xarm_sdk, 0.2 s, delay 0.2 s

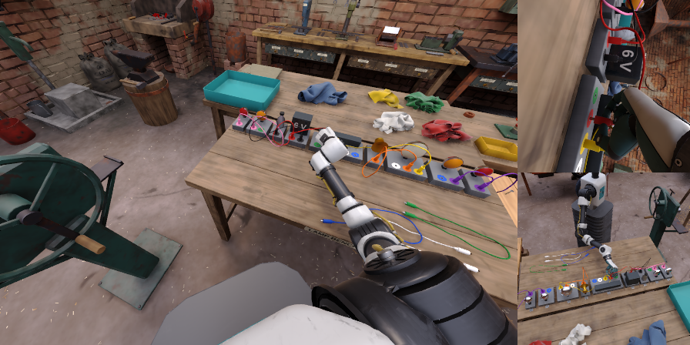R 540 -605 854, 18 -81 -56, 98 18 6, 2, tips 16 34 106, 19 57 108, 7 46 62, -11 44 56, -22 42 51. Base. Camera 99 -36 1390, 57 -27 -78, -39 -92 3
arm.set_servo_cartesian([540.3, -605.1, 853.9, 174.4, 55.5, 95.5])
arm.set_gripper_position(21)
arm.move_thumb(16.4, 34.1, 106.1)
arm.move_index(18.9, 57.3, 108.1)
arm.move_middle(6.6, 45.6, 62.0)
arm.move_ring(-10.5, 43.6, 55.7)
arm.move_little(-22.2, 42.3, 50.9)
base.move(0.0, 0.0, 0.0)

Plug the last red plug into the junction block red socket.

arm.set_servo_cartesian([538.5, -605.9, 847.3, 174.4, 55.5, 95.5])
arm.set_gripper_position(0)
arm.move_thumb(18.2, 42.8, 101.9)
arm.move_index(20.3, 46.9, 103.1)
arm.move_middle(6.6, 45.1, 62.4)
arm.move_ring(-10.3, 43.4, 55.7)
arm.move_little(-21.8, 42.3, 51.0)
